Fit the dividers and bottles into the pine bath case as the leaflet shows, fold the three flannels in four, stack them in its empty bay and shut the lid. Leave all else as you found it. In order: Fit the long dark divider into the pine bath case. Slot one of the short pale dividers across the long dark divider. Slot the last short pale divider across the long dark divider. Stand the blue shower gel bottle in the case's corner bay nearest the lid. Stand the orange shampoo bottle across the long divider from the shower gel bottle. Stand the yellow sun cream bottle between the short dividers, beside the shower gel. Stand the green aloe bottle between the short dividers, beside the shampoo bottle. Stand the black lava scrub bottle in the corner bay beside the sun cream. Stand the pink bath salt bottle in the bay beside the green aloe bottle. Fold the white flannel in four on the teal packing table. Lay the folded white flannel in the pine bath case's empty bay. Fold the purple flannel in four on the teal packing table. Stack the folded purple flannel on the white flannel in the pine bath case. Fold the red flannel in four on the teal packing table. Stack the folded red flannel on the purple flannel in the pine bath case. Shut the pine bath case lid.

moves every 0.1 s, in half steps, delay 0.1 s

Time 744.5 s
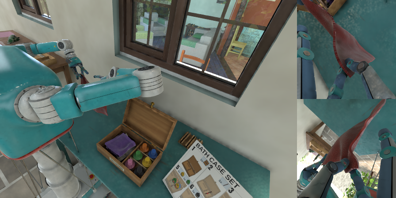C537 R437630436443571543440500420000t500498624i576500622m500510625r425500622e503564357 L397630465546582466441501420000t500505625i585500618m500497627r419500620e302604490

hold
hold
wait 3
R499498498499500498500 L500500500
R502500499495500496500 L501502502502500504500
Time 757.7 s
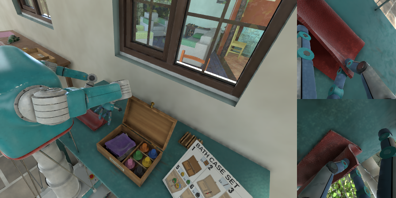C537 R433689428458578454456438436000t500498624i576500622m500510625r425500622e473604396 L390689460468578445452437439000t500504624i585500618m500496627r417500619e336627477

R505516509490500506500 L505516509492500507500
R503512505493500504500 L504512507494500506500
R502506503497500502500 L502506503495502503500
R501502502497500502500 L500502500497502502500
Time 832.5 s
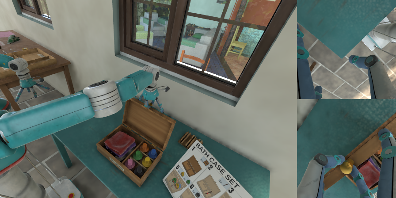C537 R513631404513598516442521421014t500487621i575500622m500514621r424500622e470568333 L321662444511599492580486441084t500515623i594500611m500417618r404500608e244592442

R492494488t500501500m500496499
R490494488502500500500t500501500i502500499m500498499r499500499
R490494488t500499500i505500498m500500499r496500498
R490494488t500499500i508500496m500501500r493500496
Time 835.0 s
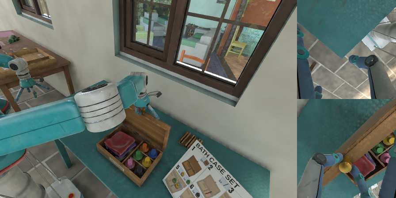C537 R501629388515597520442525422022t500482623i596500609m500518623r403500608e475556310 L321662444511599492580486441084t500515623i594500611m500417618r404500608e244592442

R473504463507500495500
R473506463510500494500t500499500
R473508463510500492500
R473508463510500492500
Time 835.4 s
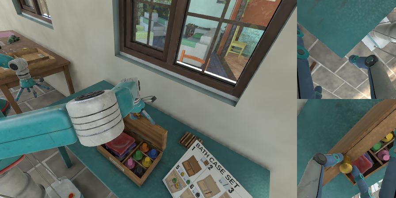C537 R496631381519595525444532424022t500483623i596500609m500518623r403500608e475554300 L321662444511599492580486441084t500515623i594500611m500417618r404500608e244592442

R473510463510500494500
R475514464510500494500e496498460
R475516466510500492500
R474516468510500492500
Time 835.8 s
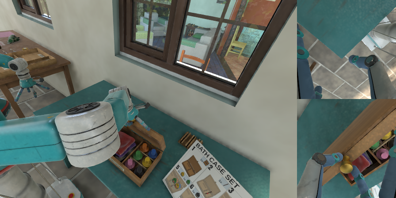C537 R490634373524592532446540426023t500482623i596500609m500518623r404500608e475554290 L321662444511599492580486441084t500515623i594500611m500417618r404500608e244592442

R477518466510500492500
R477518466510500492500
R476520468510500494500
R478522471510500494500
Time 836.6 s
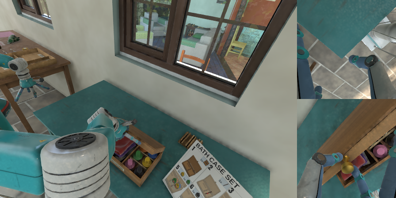C537 R481642361533583545451556433024t500482623i596500608m500518623r404500608e474559276 L321662444511599492580486441084t500515623i594500611m500417618r404500608e244592442

R497502497
hold
Rm500499499
hold
hold
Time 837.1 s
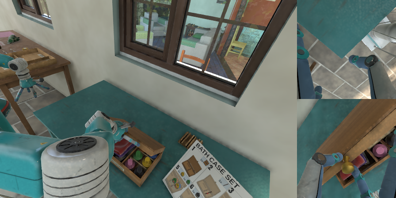C537 R480643360534582546451557434024t500482623i596500609m500519623r404500608e474560276 L320662444511599492580486441084t500515623i594500611m500417618r404500608e244592442

R498498498
R497500495502500498500
R495504493m500498499
R494506490503500497500m500498500
R492510488505500497500
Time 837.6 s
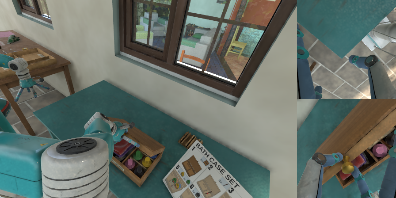C537 R480644360534582546451558434024t500482623i596500609m500518623r404500608e474560275 L320662444511599492580486441084t500515623i594500611m500417618r404500608e244592442

R489514485505500495500
R489516485505500495500
R489516485507500495500
R489516485507500495500
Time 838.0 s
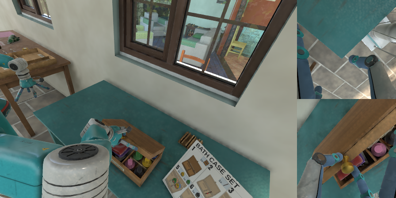C537 R478647357537579549453561436023t500482623i596500609m500518623r404500608e474563274 L320662444511599492580486441084t500515623i594500611m500417618r404500608e244592442

R489516485505500495500
R488516491505500497500e504522493
R487514495504498499500e501540478
R492510492504500499500e496552464
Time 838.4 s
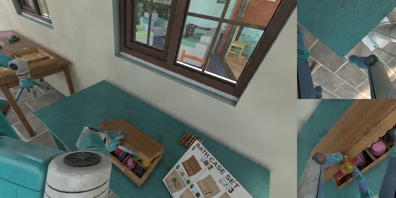C537 R476651354539576553455565439023t500482623i596500609m500518623r404500608e475567272 L320662444511599492580486441084t500515623i594500611m500417618r404500608e244592442

R497508487503500497500e492550461
R493510492503498497500e491556465
R493510496503498497500m500498499e491558467
R496510491505500497500e484562460 Le502500500
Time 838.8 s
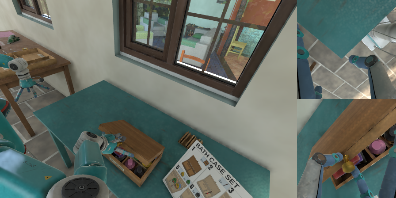C537 R474654353540574555457568440023t500482623i596500608m500518623r404500608e473578265 L320662444511599492580486441084t500515623i594500611m500417618r404500608e244592442

R491512496505498497500e477580456
R489514494505500497500m500499499e465602447
R494514489507502495500e443622440
R497516485507502495500e419640439
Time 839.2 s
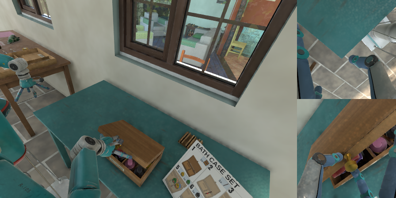C537 R472657352540571557458570442023t500482623i596500608m500518623r404500608e469594256 L320662444511599492580486441084t500515623i594500611m500417618r404500608e244592442

R498518483505502495500e397648449
R497518485506502493500e377648465
R497520485506502493500e364638484
R495522487505500495500e362620502
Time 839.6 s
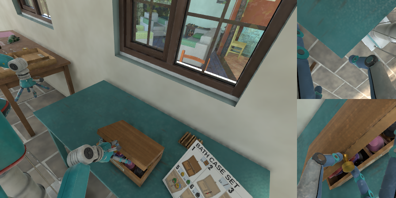C537 R471661349543567560460574446023t500482623i596500608m500518623r404500608e448624245 L321662444511599492580486441084t500515623i594500611m500417618r404500608e244592442

R494524489505500495500e372594515
R494522490508500493500e389568519
R493522492508500493500e408546517
R493524492505500495500e428530513
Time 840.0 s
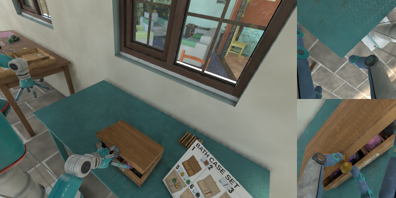C537 R471667347546563563462578449023t500482623i596500608m500518623r404500608e421645247 L320662444511599492580486441084t500515623i594500611m500417618r404500608e244592442

R493522492505500495500e441518509
R495522493505500495500m500498500e452512506
R495522493505500497500e461506502
R495516495505500497500
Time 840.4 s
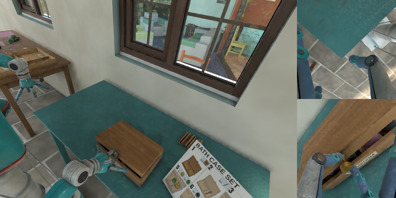C537 R470672345548559565465581453024t500482623i596500608m500518623r404500608e408650249 L320662444511599492580486441084t500515623i594500611m500417618r404500608e244592442

R497512497505500497500
R498508498e483506504
Re484506507
hold
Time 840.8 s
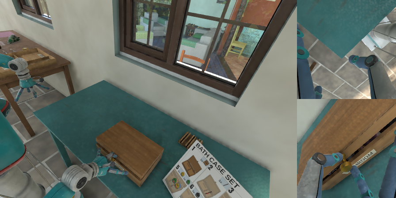C537 R469675345549556567467583455023t500482623i596500608m500518624r404500608e403650249 L320663444511599492580486441084t500515623i594500611m500417618r404500608e244592442

hold
R500498500
Rm500497498
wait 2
R500496500
hold
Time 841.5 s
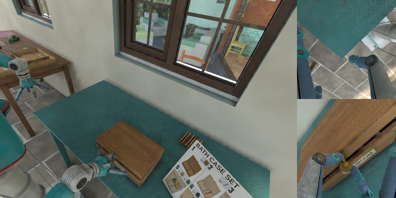C537 R469676345549556567467583455023t500482623i596500608m500518623r404500608e402651250 L320662444511599492580486441084t500515623i594500611m500417618r404500608e244592442

hold
R500498500
R498500500e490504506
R498504500502500498500e482506508
R498506498m500498500e480506508
R497508497502500498500e480504508
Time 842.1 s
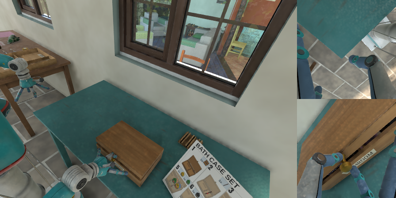C537 R469676345550555567467583455023t500482623i596500608m500517623r404500608e400651251 L320662444511599492580486441084t500515623i594500611m500417618r404500608e244592442

R497510497502500498500e480504506
R498510498502500498500e480504506
R498510498502500498500m500498499e482504506
R498508498502500498500e482504506
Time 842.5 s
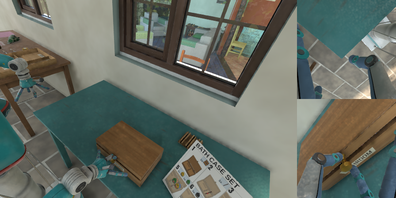C537 R469678345550554568468584457023t500482623i596500608m500518623r404500608e396652252 L320662444511599492580486441084t500515623i594500611m500417618r404500608e244592442

R498508498502500498500m500499499e482504506
R498508498503500497500e484502507
R498508498e484502507
R498510498502500498500e486502507
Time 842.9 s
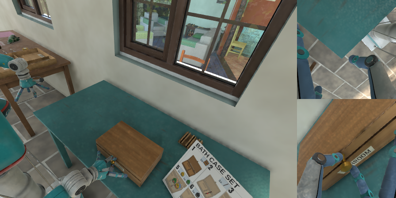C537 R469681344551551569470586459023t500482623i596500608m500518623r404500608e393653254 L320662444511599492580486441084t500515623i594500611m500417618r404500608e244592442

R498508498e488502508
R498508498m500499500e488502508
R498506498m500500501e488504508
R498506500t500501500m500501501e490504506
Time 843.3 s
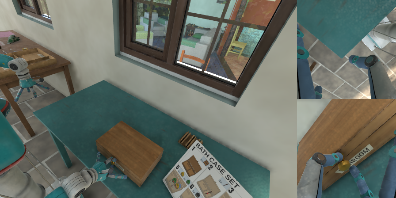C537 R468683344551550570470587460023t500481623i596500608m500517623r404500608e390653255 L320662444511599492580486441084t500515623i594500611m500417618r404500608e244592442

R498506500t500502500e495502503
R500504498500500500500e498500502
R500504498t500504499
R500504500t500505499
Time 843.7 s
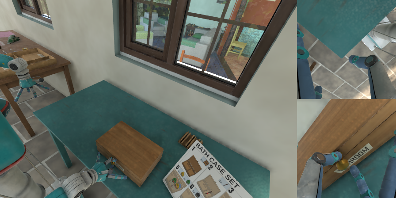C537 R468684344552550570471587460025t500479624i596500608m500518623r404500608e389654256 L320662444511599492580486441084t500515623i594500611m500417618r404500608e244592442

R500498500500500500500
Rt500506498
hold
Rt500505498
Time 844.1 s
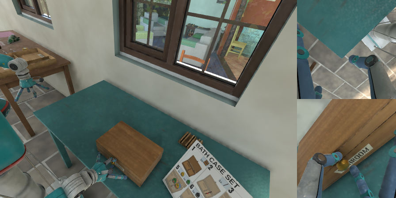C537 R468683344552549570471587461024t500481624i596500608m500518623r404500608e389654256 L320662444511599492580486441084t500515623i594500611m500417618r404500608e244592442

Rt500505498
hold
Rt500502498m500504500
R498500498498500502500t500494498m500510500
R497498497t500492498
R497494497500500502500t500493498
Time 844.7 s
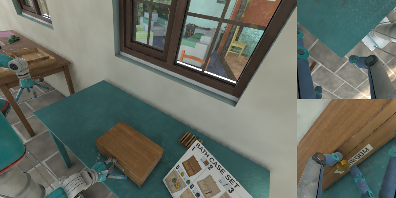C537 R468683344552550570471587460028t500479623i596500608m500521623r404500608e389654256 L320662444511599492580486441084t500515623i594500611m500417618r404500608e244592442

R497492495t500495500
Rt500498501
R498496498
R497496497t500500501
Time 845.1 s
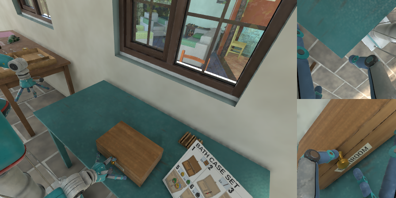C537 R468683343551550570470586460042t500472622i596500608m500527623r404500608e388654256 L320662444511599492580486441084t500515623i594500611m500417618r404500608e244592442

R495496495
R492496490
R490498488
R486498480
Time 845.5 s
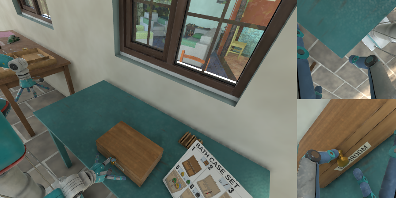C537 R467682342551550570470586460042t500472623i596500608m500528623r404500608e387653255 L320662444511599492580486441084t500515623i594500611m500417618r404500608e244592442

R483498476
R478494471e472482479
R474490468e463482484
R475484466e464478478
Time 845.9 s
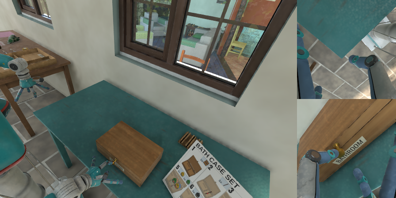C537 R463682337551550570470586460042t500472623i596500608m500528623r404500608e383650251 L320662444511599492580486441084t500515623i594500611m500417618r404500608e244592442

R476478468
R478470469
R479464473
R482462478
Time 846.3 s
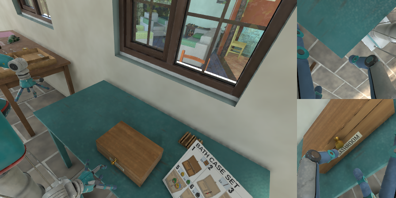C537 R458678330552550570470587460042t500472623i596500608m500528623r404500608e377645245 L320662444511599492580486441084t500515623i594500611m500417618r404500608e244592442

R487466483
R492474488
R495482493
R497488497
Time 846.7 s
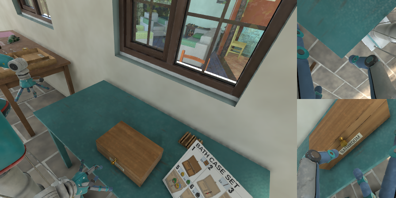C537 R455671326551550569470586460042t500472623i596500608m500528623r404500608e373641242 L320662444511599492580486441084t500515623i594500611m500417618r404500608e244592442

hold
R500498500
hold
hold
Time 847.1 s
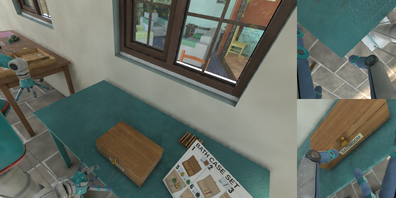C537 R455670326551550569470586460042t500472623i596500608m500528623r404500608e373640241 L320662444511599492580486441084t500515623i594500611m500417618r404500608e244592442

hold
hold
hold
hold
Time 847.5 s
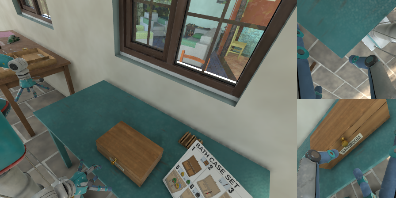C537 R455670326552550570470587460042t500472623i596500608m500528623r404500608e373640241 L320662444511599492580486441084t500515623i594500611m500417618r404500608e244592442

hold
hold
hold
hold
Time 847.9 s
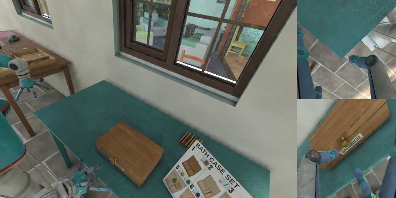C537 R455670326552550570470587460042t500472623i596500608m500528623r404500608e373640241 L320662444511599492580486441084t500515623i594500611m500417618r404500608e244592442

done
